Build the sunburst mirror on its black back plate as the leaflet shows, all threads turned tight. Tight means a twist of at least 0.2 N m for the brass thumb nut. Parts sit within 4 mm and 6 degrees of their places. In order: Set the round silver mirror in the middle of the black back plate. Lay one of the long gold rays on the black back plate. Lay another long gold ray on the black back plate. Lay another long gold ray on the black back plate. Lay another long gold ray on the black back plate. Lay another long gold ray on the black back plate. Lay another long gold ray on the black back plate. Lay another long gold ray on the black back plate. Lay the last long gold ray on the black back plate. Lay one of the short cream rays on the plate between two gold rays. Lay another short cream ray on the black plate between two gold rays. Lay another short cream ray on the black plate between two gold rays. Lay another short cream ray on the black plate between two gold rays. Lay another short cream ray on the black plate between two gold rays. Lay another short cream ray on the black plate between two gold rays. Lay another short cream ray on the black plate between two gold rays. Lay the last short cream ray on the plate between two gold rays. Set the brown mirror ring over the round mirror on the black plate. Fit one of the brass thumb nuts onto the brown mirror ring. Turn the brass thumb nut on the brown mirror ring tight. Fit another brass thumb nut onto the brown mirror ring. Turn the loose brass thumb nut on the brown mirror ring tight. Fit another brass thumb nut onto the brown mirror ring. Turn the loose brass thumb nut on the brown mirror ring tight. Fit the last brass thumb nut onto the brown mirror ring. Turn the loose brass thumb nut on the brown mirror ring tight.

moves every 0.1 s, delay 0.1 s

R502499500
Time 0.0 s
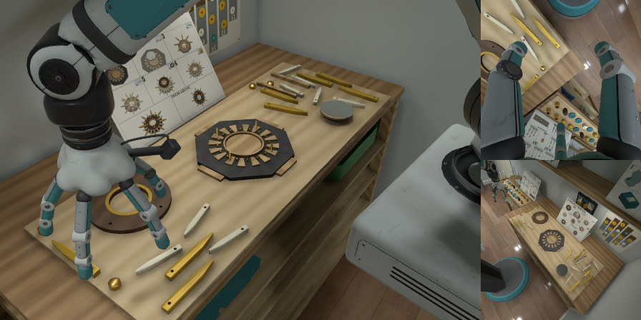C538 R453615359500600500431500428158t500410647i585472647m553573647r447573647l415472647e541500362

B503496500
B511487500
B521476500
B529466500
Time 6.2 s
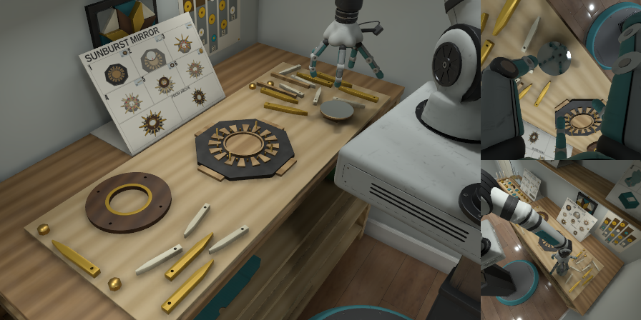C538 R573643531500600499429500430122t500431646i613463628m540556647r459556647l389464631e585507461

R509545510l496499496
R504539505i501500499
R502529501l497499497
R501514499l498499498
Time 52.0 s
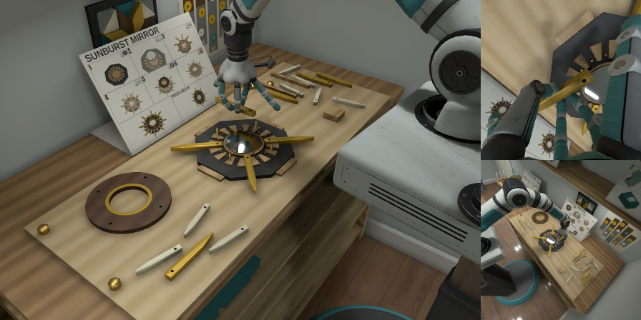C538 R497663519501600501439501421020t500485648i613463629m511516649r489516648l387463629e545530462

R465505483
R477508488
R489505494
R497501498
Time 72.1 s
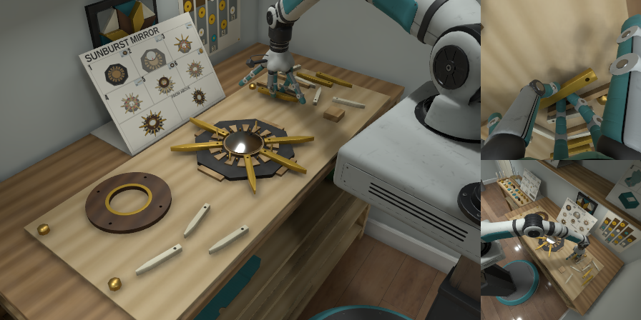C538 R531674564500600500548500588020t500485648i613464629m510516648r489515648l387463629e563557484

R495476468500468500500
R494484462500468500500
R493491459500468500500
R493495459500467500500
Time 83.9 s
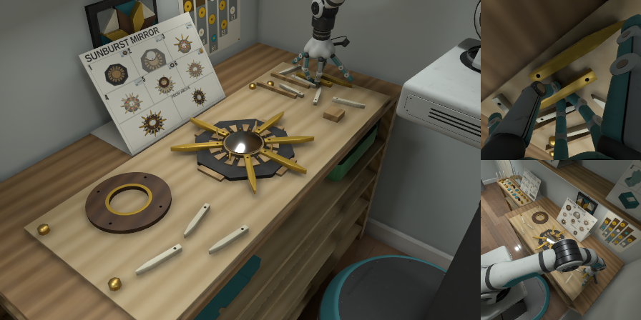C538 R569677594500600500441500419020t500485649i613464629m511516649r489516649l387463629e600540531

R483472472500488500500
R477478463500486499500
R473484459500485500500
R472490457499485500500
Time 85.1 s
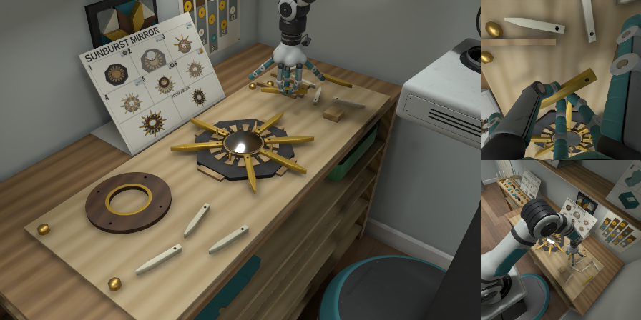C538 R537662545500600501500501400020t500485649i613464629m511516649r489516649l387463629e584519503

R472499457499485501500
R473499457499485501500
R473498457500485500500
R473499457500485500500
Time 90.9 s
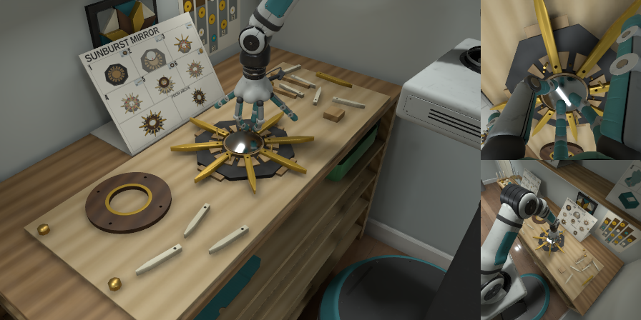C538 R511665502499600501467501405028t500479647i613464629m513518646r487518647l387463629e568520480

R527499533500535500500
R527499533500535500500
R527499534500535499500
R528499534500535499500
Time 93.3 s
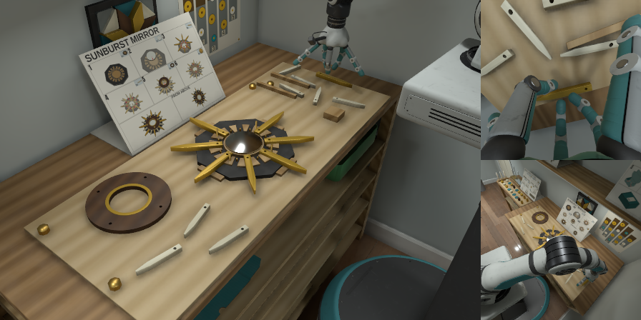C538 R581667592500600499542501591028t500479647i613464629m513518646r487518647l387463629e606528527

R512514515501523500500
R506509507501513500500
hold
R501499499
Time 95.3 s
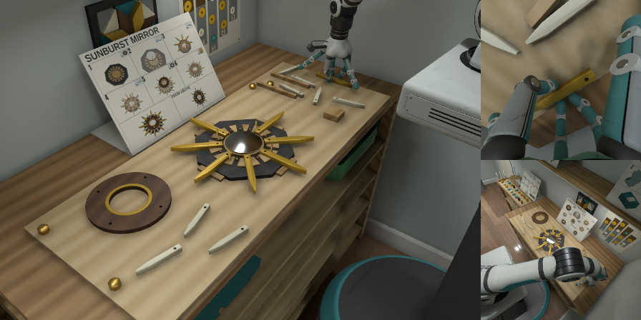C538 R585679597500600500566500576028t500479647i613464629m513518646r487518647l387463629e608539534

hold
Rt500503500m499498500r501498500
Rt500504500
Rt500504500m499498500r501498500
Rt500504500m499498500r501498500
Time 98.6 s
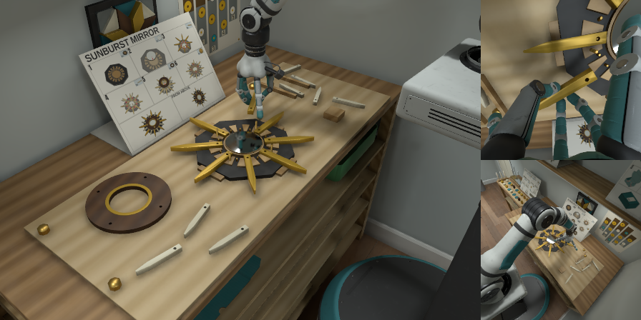C538 R512665534501600500402501520020t500485648i613464629m511516648r489516648l387463629e570529496

R479499480500483501500
R489499490499491501500
R498499498499497500500
hold
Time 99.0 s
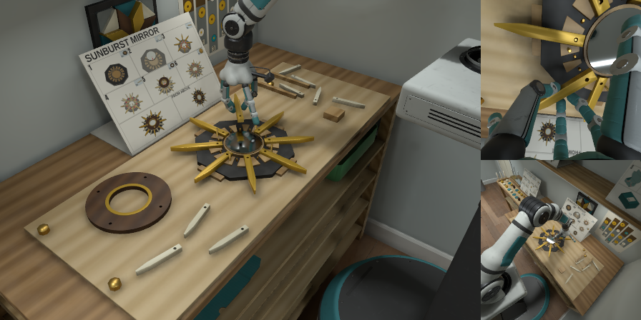C538 R500665524500600500401500487020t500485648i613464629m511516648r489516648l387463629e566532491

R502499500
hold
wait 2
R502498501
hold
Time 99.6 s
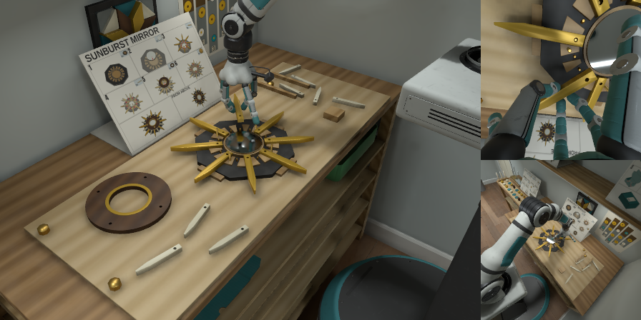C538 R500665524500600500401500486020t500485648i613464629m511516648r489516648l387463629e566532491

hold
hold
R501507500500500502500
R501514501
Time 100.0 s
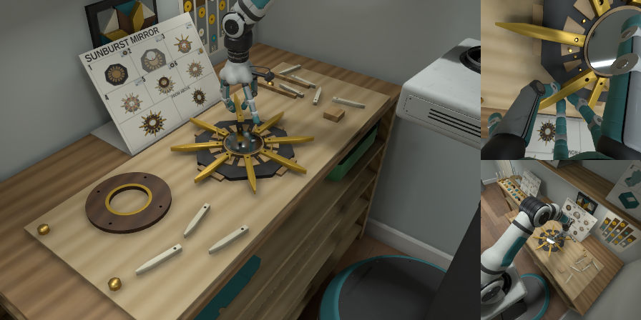C538 R500666524500600500401500486020t500485648i613464629m511516648r489516648l387463629e566532491

R502516501500500502500
R502513501
R502509500
R501506500
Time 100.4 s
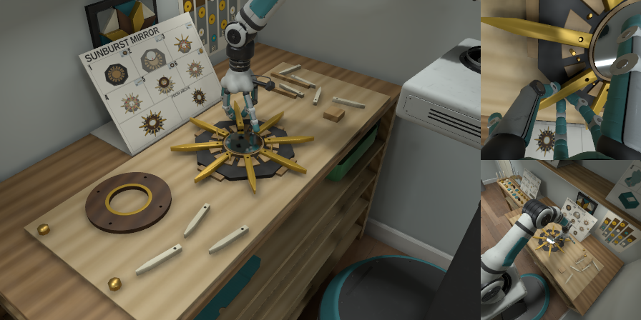C538 R500673524498600499401498486020t500485648i613464629m511516648r489516648l387463629e565535493

R501504500
R501504500
R501503500
R501503499
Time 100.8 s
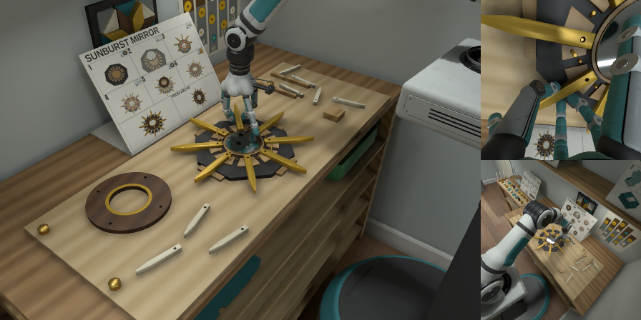C538 R500675524498600500401498486020t500485648i613464629m511516648r489516648l387463629e564537493

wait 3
Rt500502499
Rt500501500m500499500r500499500
Rt500499500m500501500r500501500
R502499500m501501500
Rt500499500r499501500
R501497501t500499500m501501500r499501500
R502487503500501500500t500497500m502503500r498503500
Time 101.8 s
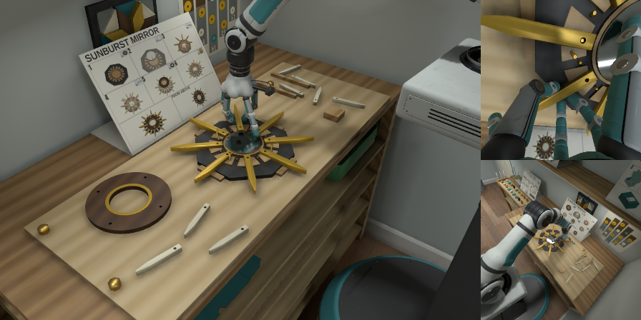C538 R500676524498600500401498486022t500483648i613464629m511517648r489517648l387463629e564538493

R505477507500504500500t500494499m503503499r497503499
R513478521500508500500t500495499m502501499r499501499
R521485537500512500500t500498499m500499499r500499499
R524492546500515500500
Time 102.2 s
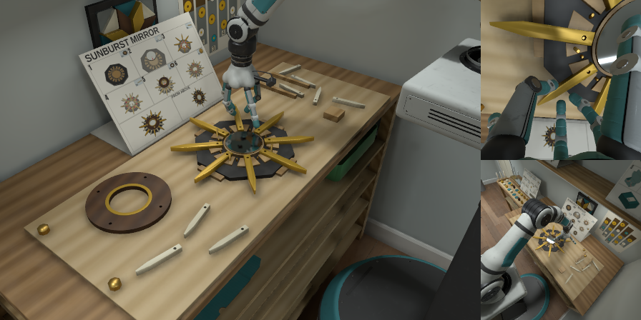C538 R502669528498600500400498493030t500478647i613464629m513519647r487519647l387463629e567533494

R525496548500516500500
R526499547500516499500
R527499547500515499500
R526499548500515500500
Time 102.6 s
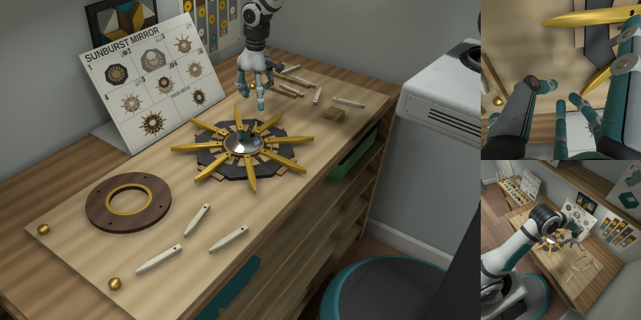C538 R513667549498600500401498516029t500478647i613464629m513518647r487518647l387463629e573533505

R526499548500516500500
R527499548500516499500
R526499548501515499500
R526499548501515500500
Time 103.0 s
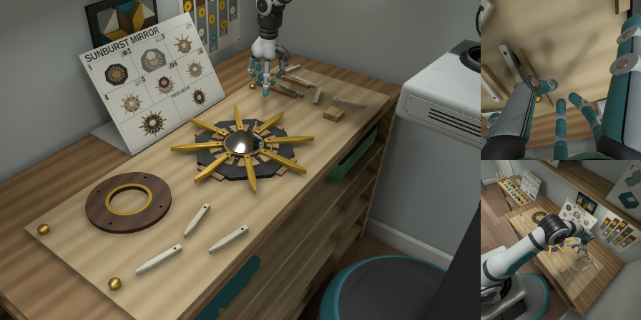C538 R523667568498600500407499537029t500478647i613464629m513518647r487518647l387463629e580538515

R526499548500516500500
R526499548500516500500
R526500547500515499500
R526502546501515499500
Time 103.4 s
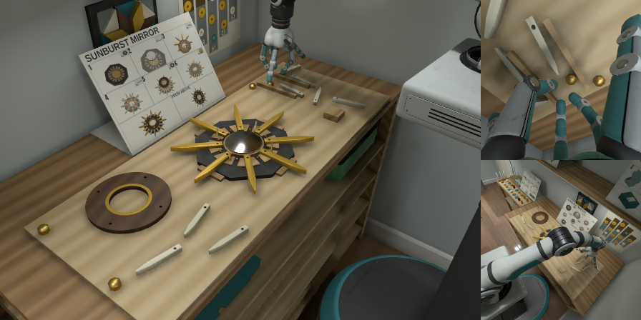C538 R535667592499600500420499560028t500478647i613464629m513518647r487518647l387463629e586546524

R524505543501514500500
R518510533500512500500
R512513522500509500500
R506508510
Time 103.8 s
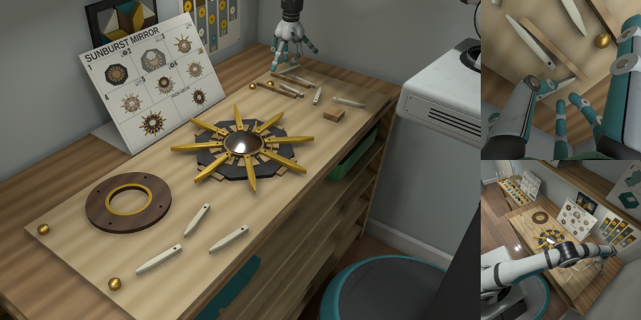C538 R545669610500600499435500576028t500478647i613464629m513518647r487518647l387463629e592561532

R502501502501501500500
hold
hold
hold
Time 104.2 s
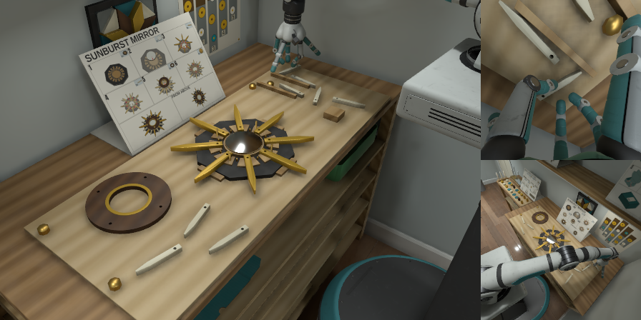C538 R547672613500600500438500578028t500478647i613464629m513518647r487518647l387463629e593565533

hold
hold
R500499498
hold
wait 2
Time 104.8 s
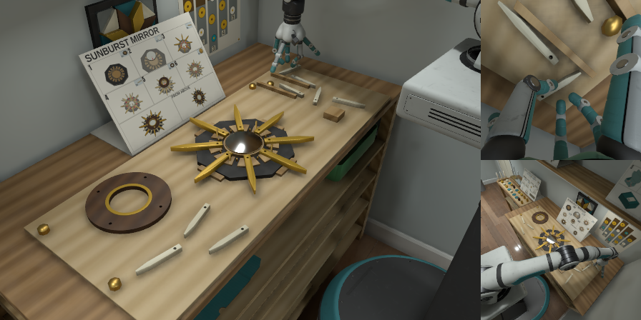C538 R546672613500600500438500578028t500478647i613464629m513518647r487518647l387463629e592565533

R501507499t500501500
R501515498t500504498i499500501m498497498r502497498l501500501
R501516498t500502500i500500499m499499500r501498500l501500500
R501511499t500501500m500499500r501499500
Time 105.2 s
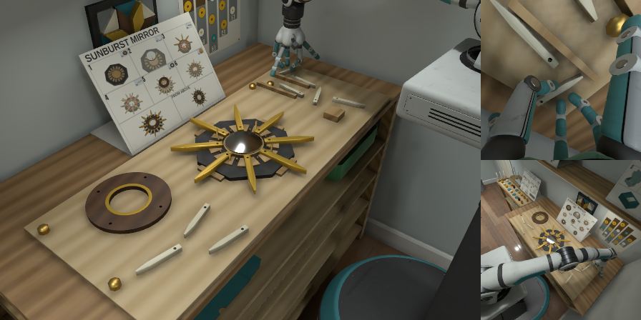C538 R546675613500600500438500578026t500480646i613464629m512517646r487517646l387463629e592568533

R501506499t500503499i499500501m499498499r502497499l501501501
Rt500500501i502499498m500500501r501499500l497499497
Rt500501500m499500500r501499500l496499497
Rt500504499i501500499m498497499r502497499l498499498
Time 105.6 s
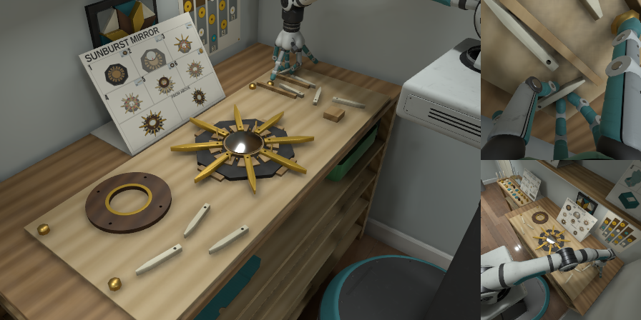C538 R546679613500600500438500578022t500482646i610464631m512516646r489515646l390464632e592571533

Rt500503500i503499497m499498500r501498500l497499497
Rt500504500i503499497m499498500r501498500
Rt500504500m499498500r501498500
hold
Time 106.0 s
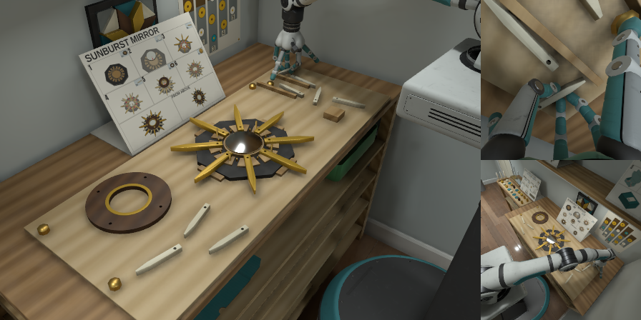C538 R546679613500600500438500578017t500486646i611464631m510514646r490513646l387463629e592571533

Rt500504499m499498500
Rr502498500
Rt500504499m498498500
hold
Rt500504499
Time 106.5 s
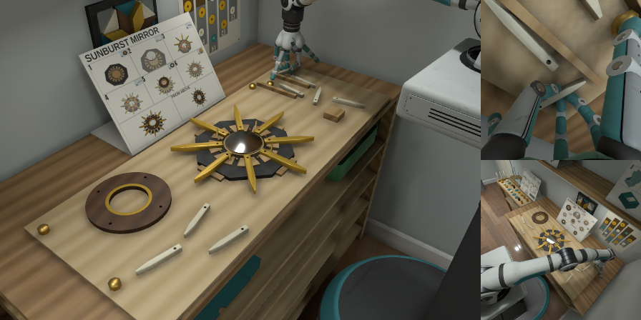C538 R546679613500600500438500578014t500487647i611464631m510514647r491513647l387463629e592571533

Rt500504499m499498500
hold
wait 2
R501488499
R500475496500499500500
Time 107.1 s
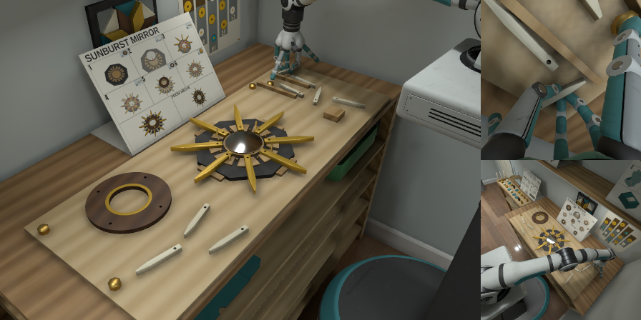C538 R546678613500600500438500578014t500488648i611464631m509514648r491513647l387463629e592571533

R495468483500497500500
R491470468500495500500
R487476457500494500500
R485484451500494500500
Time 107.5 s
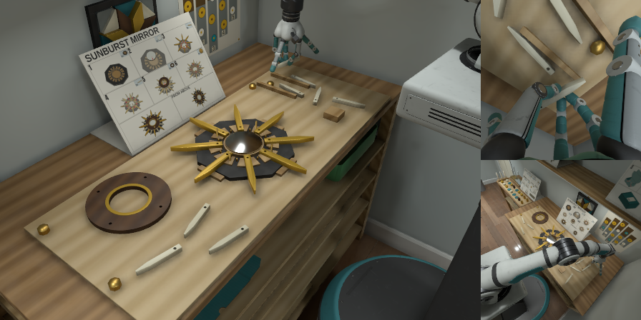C538 R543666603500600500433499575014t500488648i611464631m509514648r491513647l387463629e591553530

R484491449499494500500
R483495448499494500500
R483497448499494500500
R484498448500494500500
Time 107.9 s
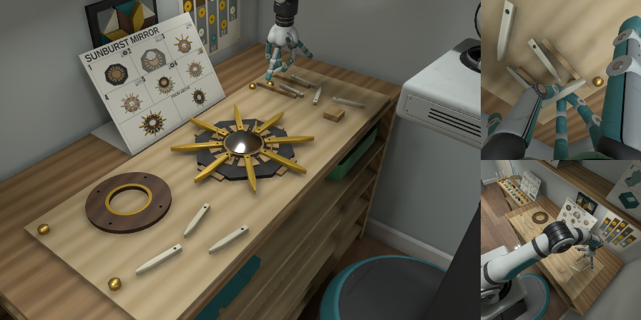C538 R536663581500600500427500568014t500488648i611464631m509514648r491513647l387463629e586537520

R485499449500494500500
R484499449499494500500
R484499449499494500500
R484499449499494500500
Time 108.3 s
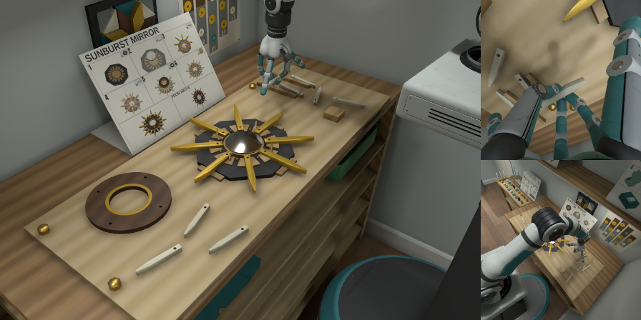C538 R528663558500600500421500561014t500488648i612464630m509514648r491513647l387463629e581528510

R484499449499494500500
R484498448500494500500
R484499448500494500500
R484499449499494500500
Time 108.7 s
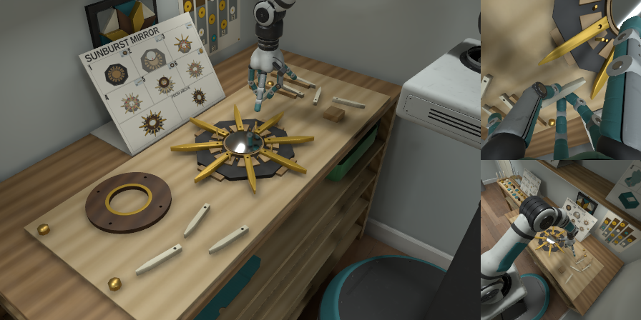C538 R520662535500600501415500553014t500488648i612464630m509514648r491513647l387463629e576523499

R485499450499493500500
R484499450500493501500
R484499449500494501500
R484499449499494500500
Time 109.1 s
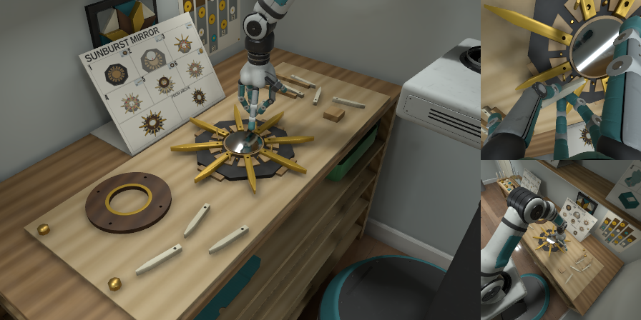C538 R514663515500600501411500546014t500488648i612464630m509514648r491513647l387463629e572520487

R485499449499494500500
R484499449499494500500
R484499449499494500500
R485499449500494500500
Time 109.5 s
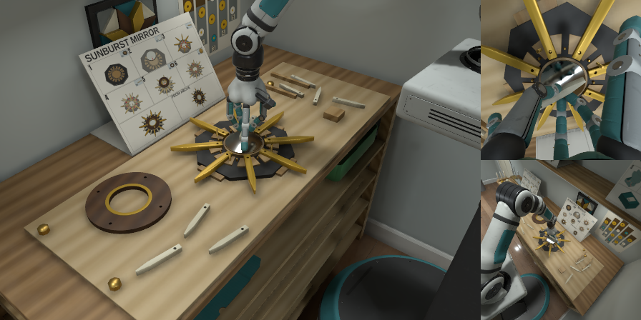C538 R505662490500600500407500536014t500488648i612464630m509514648r491513647l387463629e567520475

R485500450500494501500
R485501453499494501500
R489504463499495500500
R493507474499497500500
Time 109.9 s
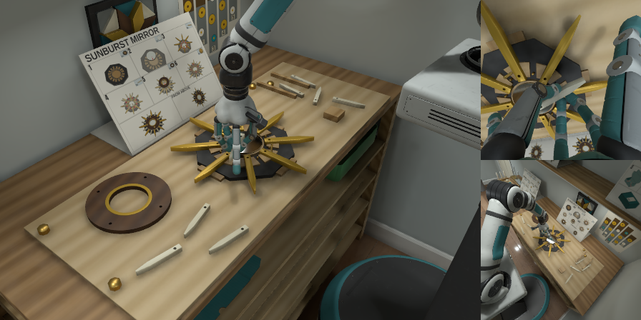C538 R498663468500600500404500528014t500488648i612464630m509514648r491514647l387463629e564522464

R497506487
R500501497500499501500
hold
hold
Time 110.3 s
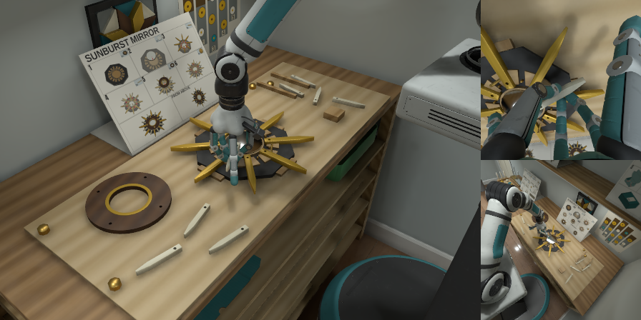C538 R496666464500600500403500525014t500488648i612464630m509514648r491514647l387463629e562524460

hold
hold
hold
R501499501
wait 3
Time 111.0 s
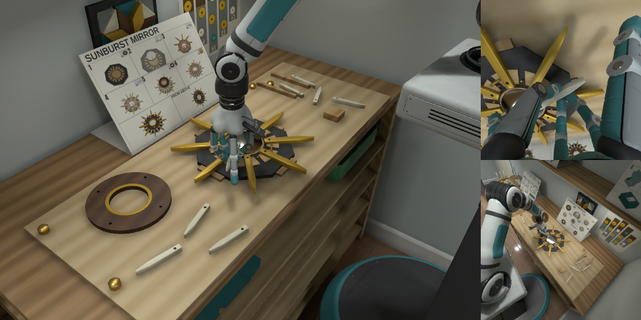C538 R496666464500600500403500525014t500488648i612464630m509514648r491514647l387463629e562524460

R502505500
R502512500500500499500
R502514500
R502512500
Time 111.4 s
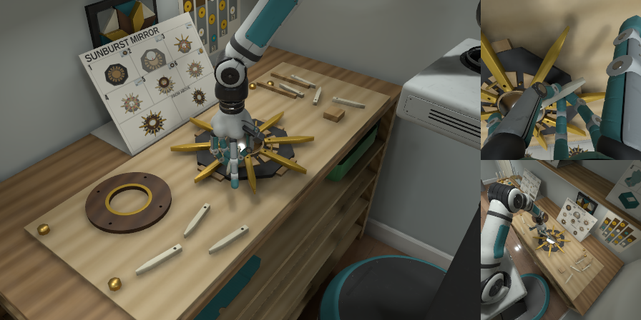C538 R497669464501600500403501525014t500488648i612464630m509514648r491514647l387463629e561526460

R502509500
R501506500
R501504500
R501504500
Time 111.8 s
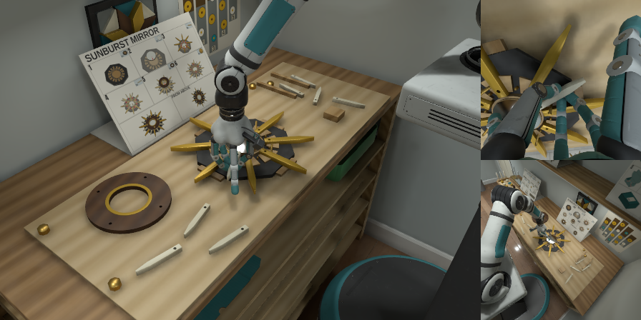C538 R497673464501600500403501525014t500488648i612464630m509514648r491513647l387463629e559530460

R501504500
R502503500
hold
hold
